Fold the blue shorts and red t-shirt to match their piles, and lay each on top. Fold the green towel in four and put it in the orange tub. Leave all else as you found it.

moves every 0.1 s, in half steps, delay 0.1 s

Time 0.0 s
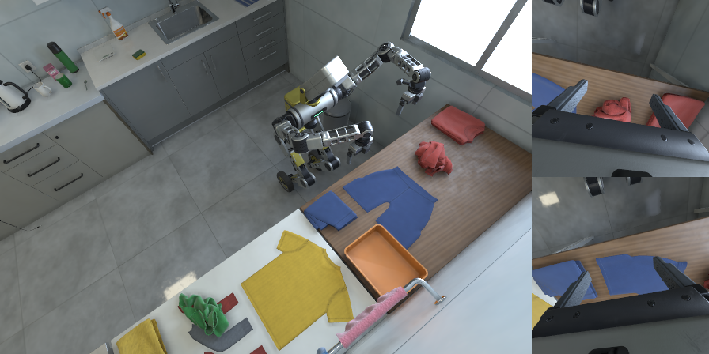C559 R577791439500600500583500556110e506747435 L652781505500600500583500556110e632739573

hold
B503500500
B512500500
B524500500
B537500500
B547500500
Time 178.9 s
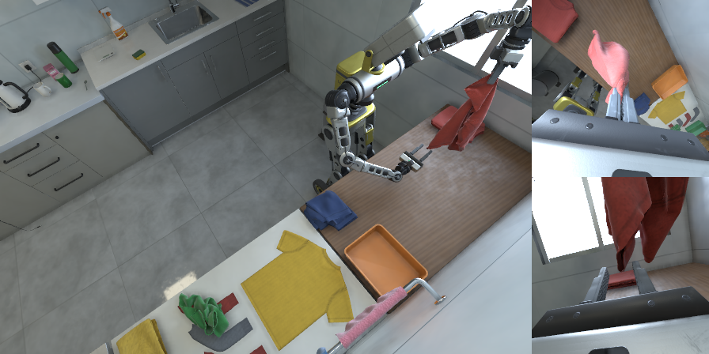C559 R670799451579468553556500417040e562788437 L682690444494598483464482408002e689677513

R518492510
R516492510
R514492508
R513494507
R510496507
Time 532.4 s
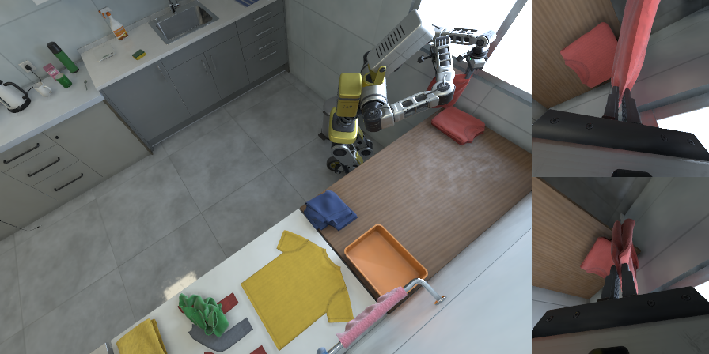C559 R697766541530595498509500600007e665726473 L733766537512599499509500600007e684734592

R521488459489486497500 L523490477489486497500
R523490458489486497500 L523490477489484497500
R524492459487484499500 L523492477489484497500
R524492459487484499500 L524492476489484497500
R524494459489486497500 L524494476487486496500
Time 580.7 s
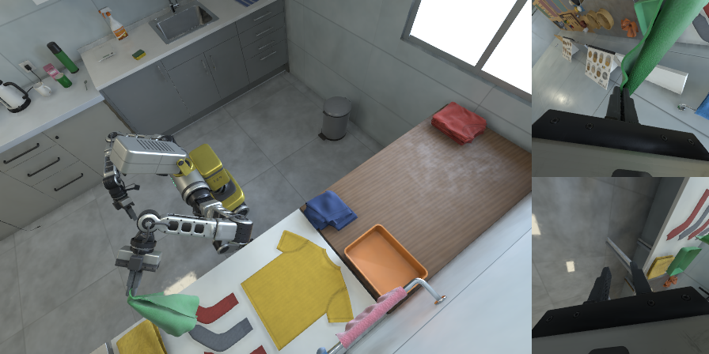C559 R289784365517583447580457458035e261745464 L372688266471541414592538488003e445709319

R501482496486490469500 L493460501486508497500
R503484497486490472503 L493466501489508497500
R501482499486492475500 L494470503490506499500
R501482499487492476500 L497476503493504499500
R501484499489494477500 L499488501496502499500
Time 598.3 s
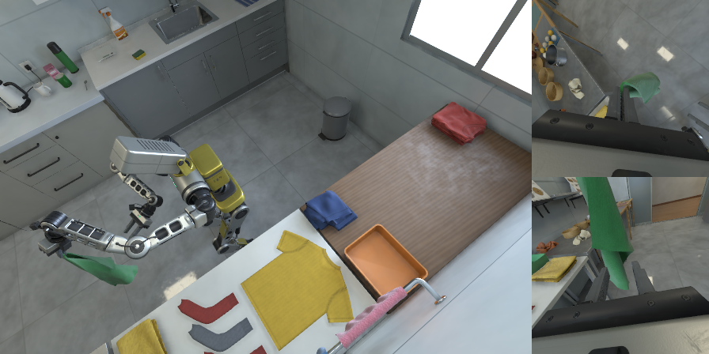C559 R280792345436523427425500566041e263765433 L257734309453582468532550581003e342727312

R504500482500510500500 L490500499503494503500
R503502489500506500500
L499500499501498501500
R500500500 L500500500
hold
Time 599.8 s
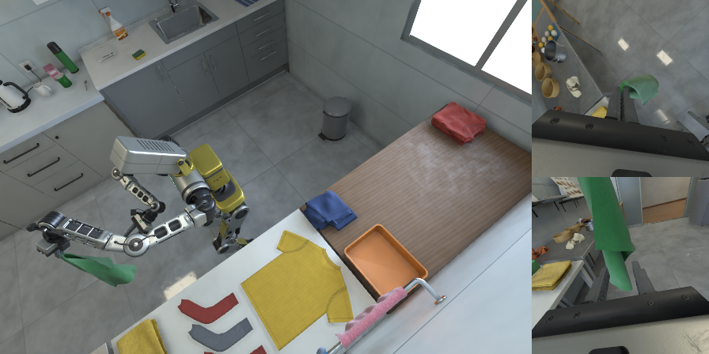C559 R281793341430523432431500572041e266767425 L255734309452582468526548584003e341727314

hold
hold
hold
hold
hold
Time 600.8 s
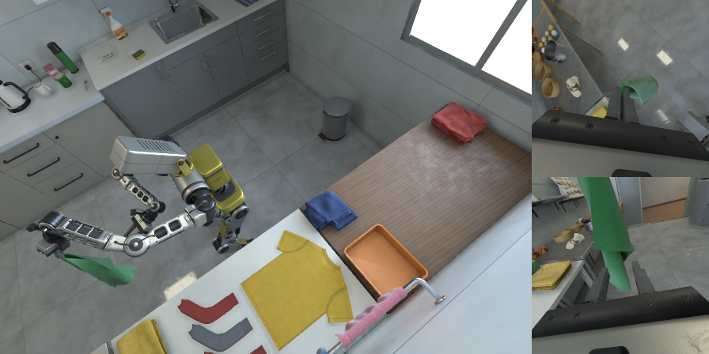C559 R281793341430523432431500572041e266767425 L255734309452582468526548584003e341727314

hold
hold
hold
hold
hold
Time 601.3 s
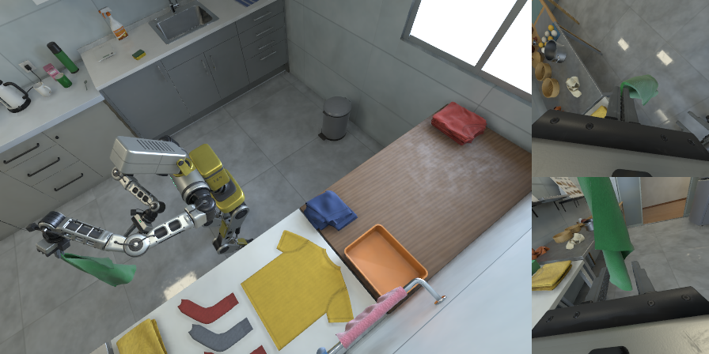C559 R281793341430523432431500572041e266767425 L255734309452582468526548584003e341727314

hold
hold
hold
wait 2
L501500499
L501504499496502496500
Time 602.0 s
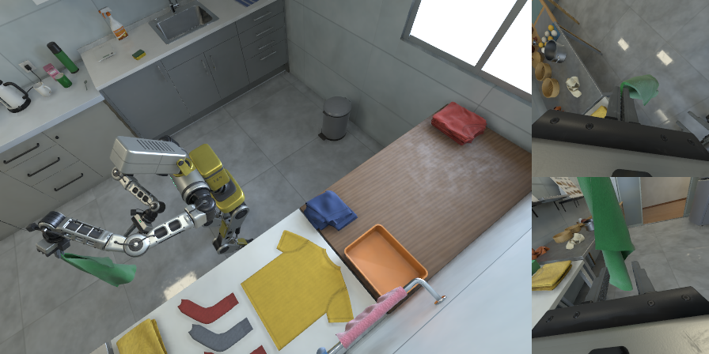C559 R281793341430523432431500572041e266767425 L255734309452582468526548584003e341727314

R503504500500502500500 L501506499492504489500
R503506500 L501508499487506484500
R503506500500504500500 L503508500486506483500
R504506499 L504510499484508482500
R506508497500504500500 L504510499483510480500
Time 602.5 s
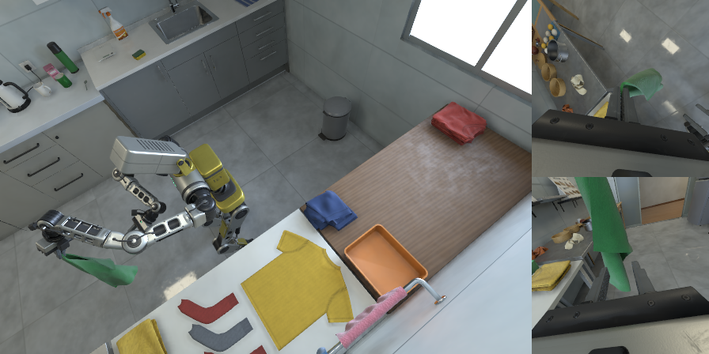C559 R281794341429523434432500573041e266768424 L255735308460584463535552578003e339725317

R506508500500504500500 L504510499482510476500
R506508500500504500500 L503510500480510475500
R504508501500504500500 L503512500479510476500
R504508499500504500500 L503512497480510477500
R504508499500504500500 L504510496482510476500
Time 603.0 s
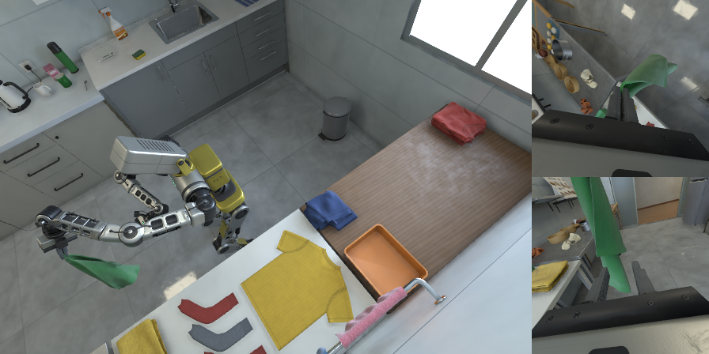C559 R283796341426523436435500576041e268770421 L256739308474583451553555565003e335724324

R504508499500506500500 L504510499482510476500
R506508500 L503508500482510479500
R504506499500504500500 L501508499483510480500
R503506500 L501508499484508482500
R503506500500502500500 L501508499487508484500
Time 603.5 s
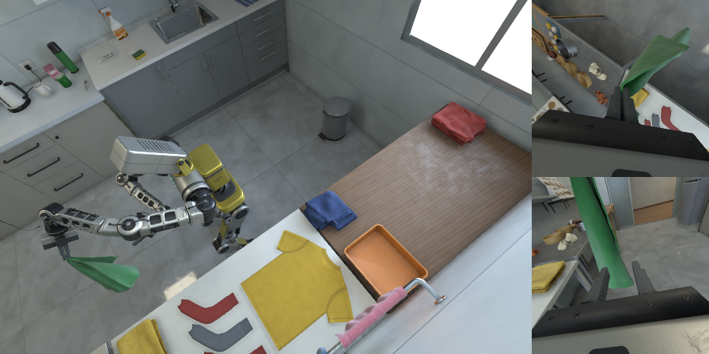C559 R284798341424523439437500578041e270773418 L257741307485579441568552552003e332724331

R503504500501502501500 L501506499490506487500
R503504500501502501500 L501502499492504489500
R503502500500502500500
R500500500 L500500500
hold
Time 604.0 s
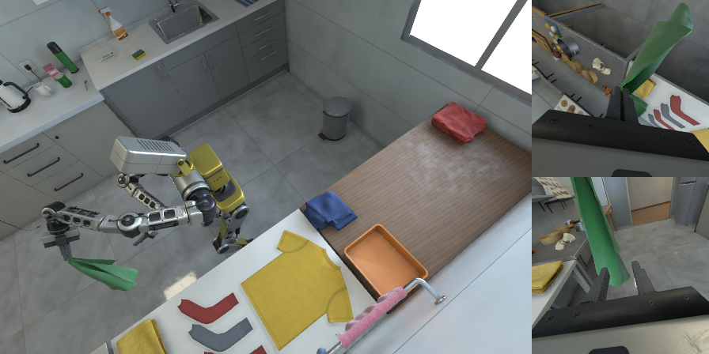C559 R285799341423522441439499579041e271774417 L257743307491574434577547543003e330725335

hold
hold
hold
hold
hold
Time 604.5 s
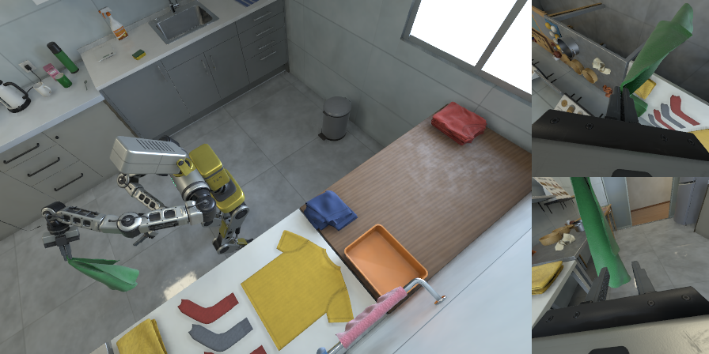C559 R284799341422522441440500580041e271774417 L257743307491574433577548543003e330725334

hold
hold
hold
hold
hold
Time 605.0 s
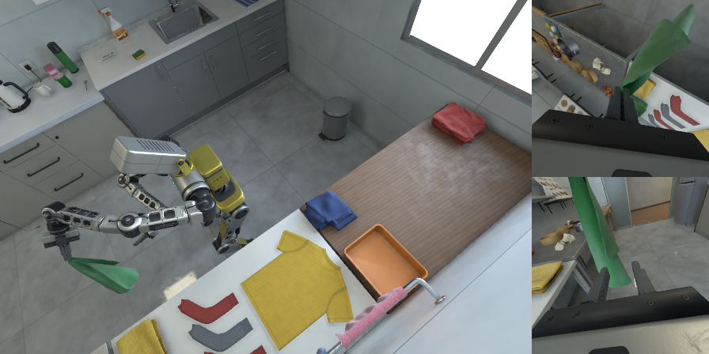C559 R284799341422522441440500580041e271774417 L257743307491574434577548543003e330725334

hold
R496502493500504500500
R492504483499508501500
R489506475499512501500
R486506472499514501500
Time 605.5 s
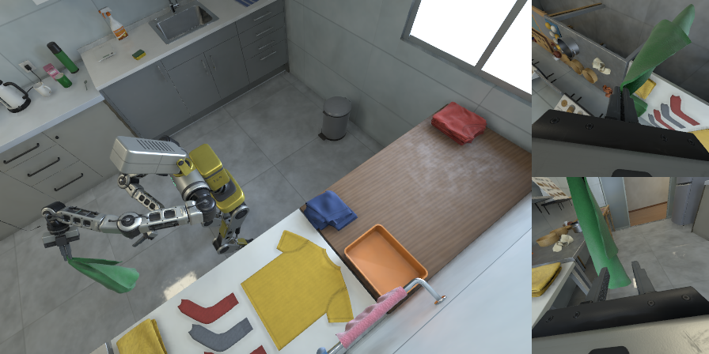C559 R283799339421522443442500581041e273774415 L257743307491574434577548543003e330725334

R483508469499516501500
R483508466500516503500
R483508466500516503500
R483508466499516501500
R483508466499516501500
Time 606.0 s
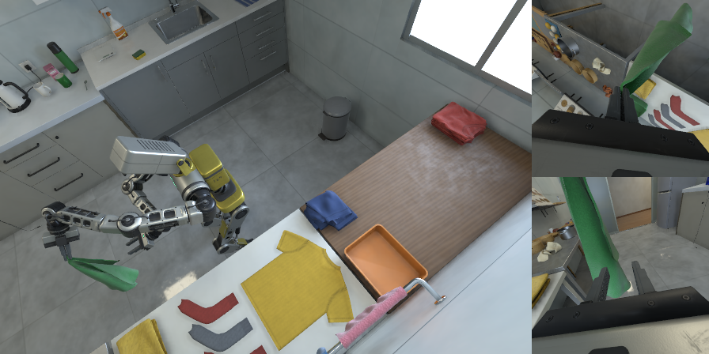C559 R279801330413520456455499589041e279777407 L257743307491574434577548543003e330725334

R484508467499516501500
R487508470499516501500
R489506475499514501500
R490504479499510501500
R492504486499506501500
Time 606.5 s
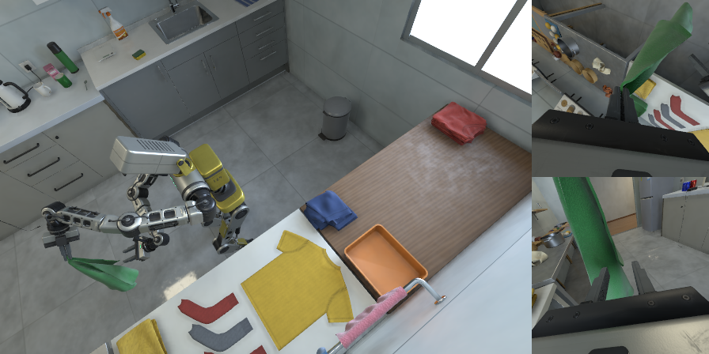C559 R275803322407518469469500595041e288778398 L257743307491574434577548543003e330725334

R496502493
hold
R500500500500500500500
hold
hold
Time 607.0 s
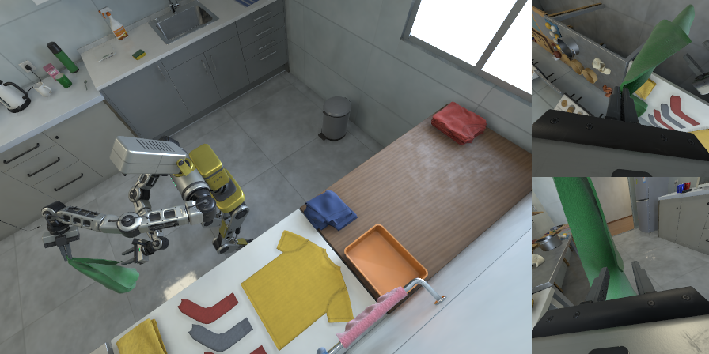C559 R274804320406517472472500596041e291779397 L257743307491574434577548543003e330725334

hold
hold
R492502497
R482506493
R475508492
R472508492500502500500
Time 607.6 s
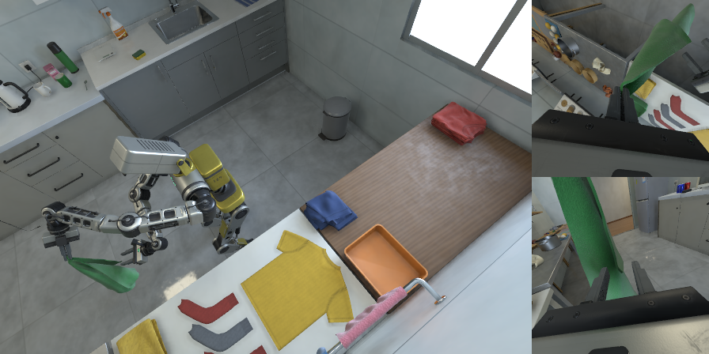C559 R272804319405517472472500596041e291779397 L257743307491574434577548543003e330725334

R470508493
R473508493
R477508494
R483506494
R490502496
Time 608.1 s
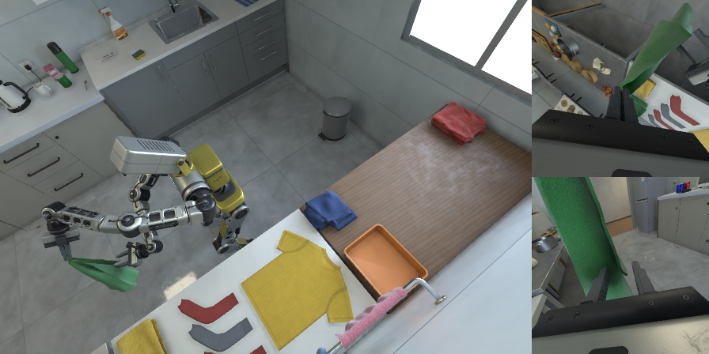C559 R264807317405517473473500596041e291779397 L257743307491574434577548543003e330725334

hold
hold
R500500500501500499489
hold
hold
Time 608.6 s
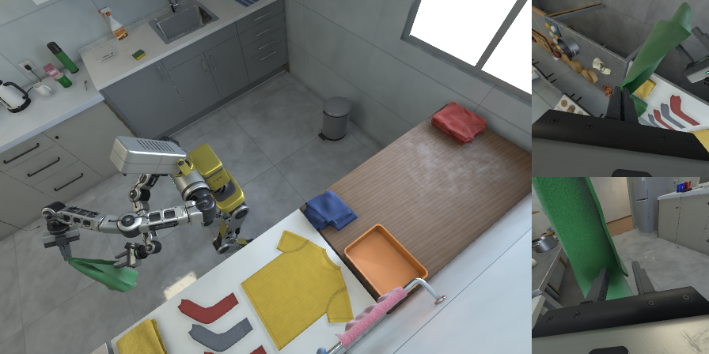C559 R263807317405517473473500596041e291779397 L257743307491574434577548543003e330725334

hold
R500500500501500501490
hold
hold
hold
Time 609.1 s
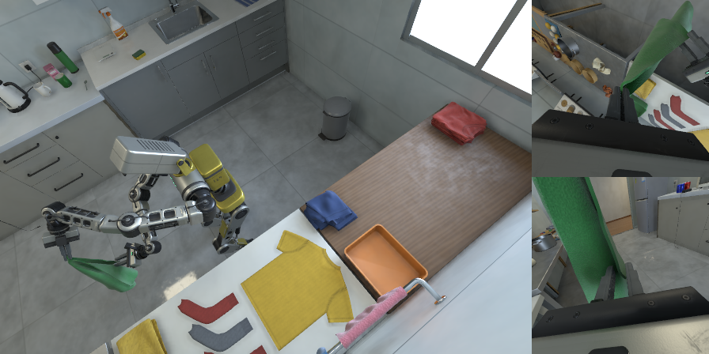C559 R263807317405518473473499596020e291779397 L257743307491574434577548543003e330725334

R500500500499500499490
hold
R500500500500500500500
R501500501500500500495
R501500501500500500495
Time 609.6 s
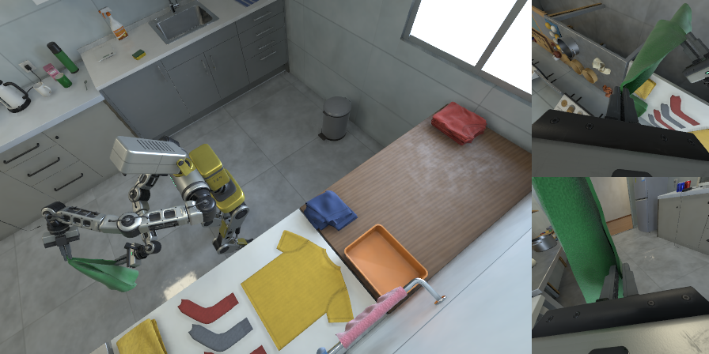C559 R263807316405518473473500596009e291779397 L257743307491574434577548543003e330725334

hold
hold
hold
hold
hold
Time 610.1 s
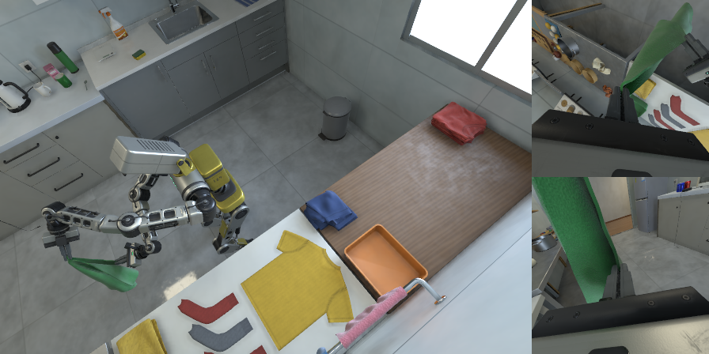C559 R263807317405518473473500596003e291779397 L257743307491574434577548543003e330725334

hold
hold
hold
hold
hold
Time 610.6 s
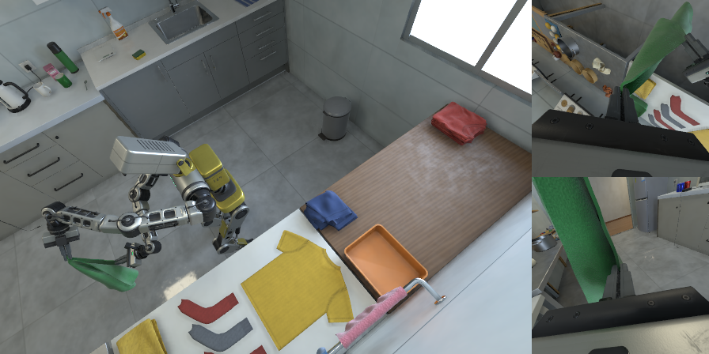C559 R263807317405518473473500596003e291779397 L257743307491574434577548543003e330725334

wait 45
Re504510501
Re507520507
R499500501499494499500e494526520 L501500501500502500500
R497494506493482496500e469520540 L503498500501504501500
R497488508489472494500 L504494501503504503500
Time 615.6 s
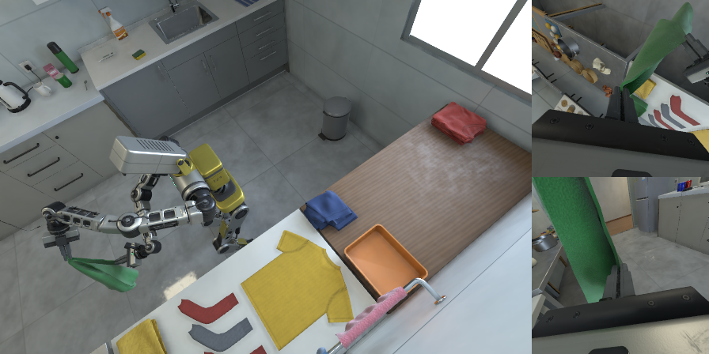C559 R263807317406518472471500596003e291782399 L258743307491574434577548542003e330725334

R497486511486468494500 L504492501504504504500
R496486513486470494500 L504494501503504506500
R494484514486470497500 L506494500503504506500
R494480514486470497500 L508492500504506507500
R494478517484470499500 L508492500506508508500
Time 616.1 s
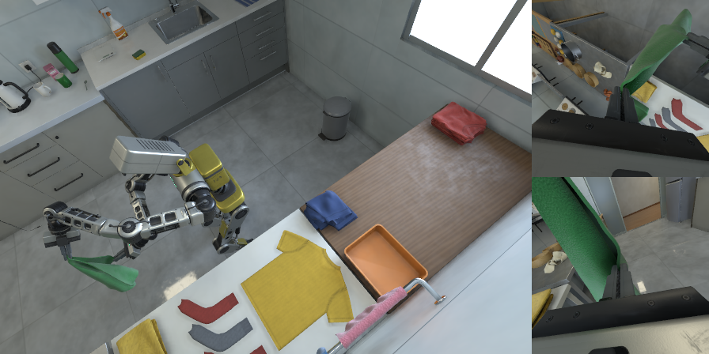C559 R262804319417518448449512585003e277782415 L259741307485575436576550541003e333725327

R493476518483470500500 L510492501507508507500
R492474520484468501500 L510490501507508507500e521494470
R492470523487468504500 L510488501506508508500
R492468525489470508500 L510488501506508511500
R490468527490470510500 L510488501507508513500
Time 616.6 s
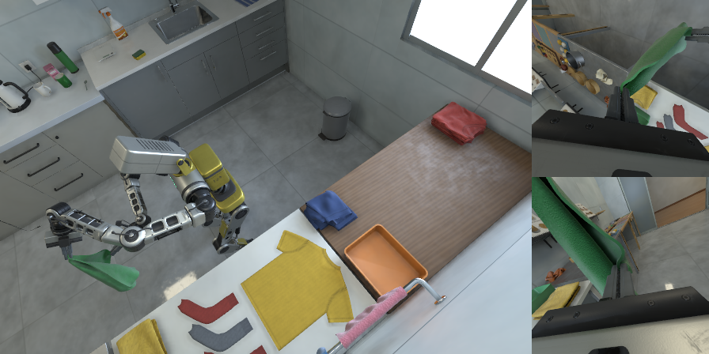C559 R260796325437508422425523563003e267778433 L261738307475577442575554539003e339724319

R489466525493470513500 L511488500508508511500
R489462525496470516500 L511488500507510510500
R487462527499470518500 L511488500507510510500
R489462528500472520500 L511488500506508511500
R489462525503474523500 L510488501506508511500
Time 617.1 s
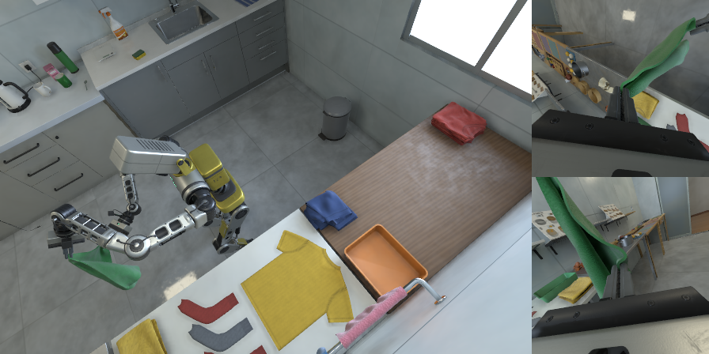C559 R257787332461497408409515538003e262771451 L264735307462578450572559536003e345725310

R489462525504476524500 L510488501507508510500
R489460525507478524500 L511488500507508510500
R489462525509480525500 L511488500506508511500
R489460523510480527500 L510488501506508511500
R489462523513482527500 L510488501507508510500
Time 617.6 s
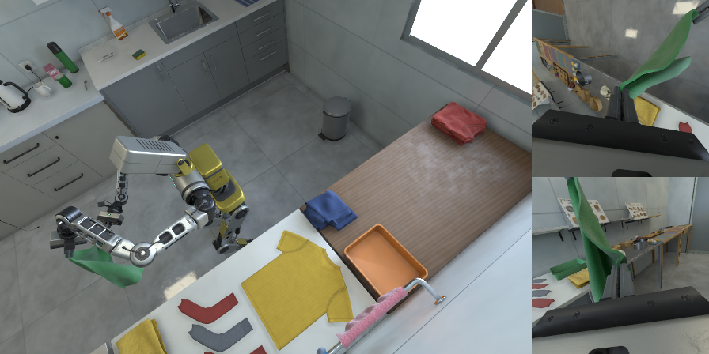C559 R255776340483496402402492517003e262764464 L267732308451576458569564535003e350727304

R489460523514484525500 L510488501506508508500
R490460521516486527500 L510488501504508510500
R492460520516488527500 L510490501506508511500
R492458520516488527500e503494511 L508490500507508510500
R492460520518490527500e501488510 L510490499506506508500
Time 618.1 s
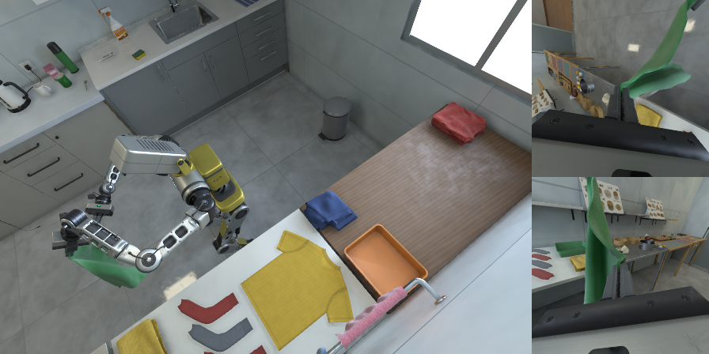C559 R252766346497507400406466501003e263760472 L270729308441573466565568534003e355730299

R492462520518492527500 L508490500506506508500e524504484
R493456518518494527500 L510490501506508508500
R493458516518494527500 L510488501506508511500
R493458516520496528500 L510490501506508511500
R493458516521498527500 L508490500506508508500
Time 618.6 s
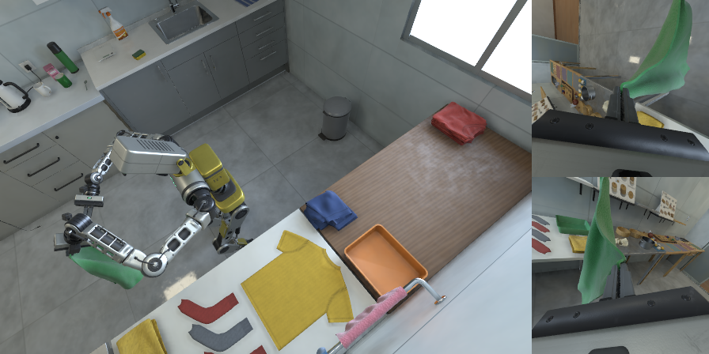C559 R249754351500524403418445486003e263753474 L273726308433569475561572533003e361732295

R493458516521502527500 L508490500506508508500
R494458514521502527500 L510488501507506510500
R496458513521504527500 L510488501506506511500
R496456513520506525500 L511488500506508511500
R496456513521508524500 L510490501507508510500
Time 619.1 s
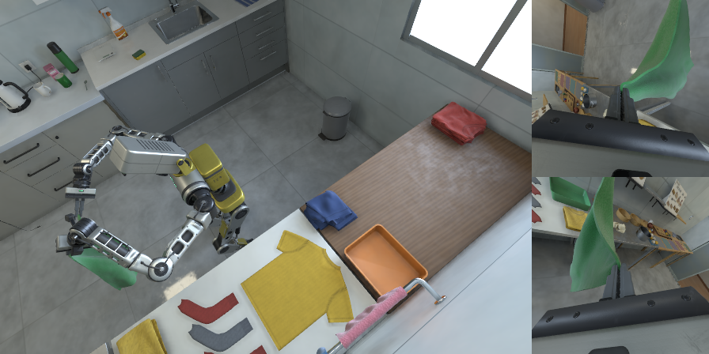C559 R247743355491542410433430475003e263742473 L275723308425564483557575534003e365735292

R496456513521510524500 L508488500507508510500
R497456511521512524500 L510488501506508511500
R496456513520516523500 L511488500506508511500
R497454511520518520500 L511488500504506507500
R499454510520520520500e513442473 L511490500504504504500
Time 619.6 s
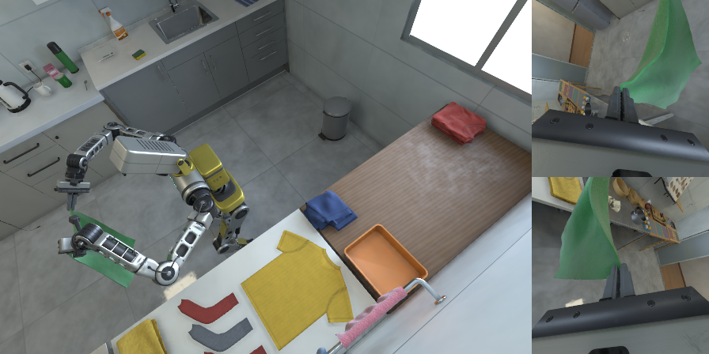C559 R246731358471554421447422466003e264731468 L278720309418557493552578534003e370738290

R499454510518522518500 L510488501
R500452511517526514500 L511486503
R500454511516528510500 L511486503
R500464508511524506500 L510490501
R500482503506512503500
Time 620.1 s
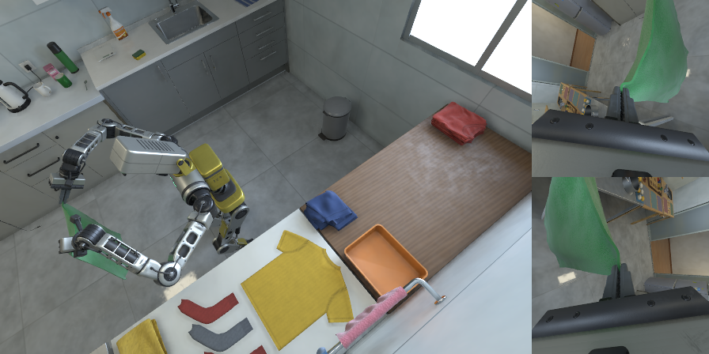C559 R246719361447560440450421464003e268716459 L281717309417556496551578535003e371738289

R500496500501504501500
hold
R500500500
hold
hold
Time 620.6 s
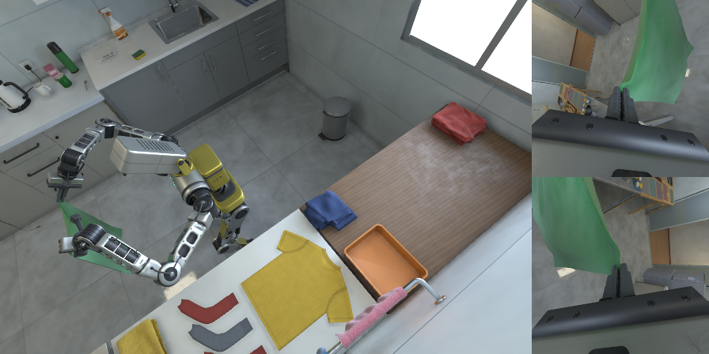C559 R246716362443561445449421466003e269713457 L282716309417556495551578535003e372738289

hold
hold
hold
hold
hold
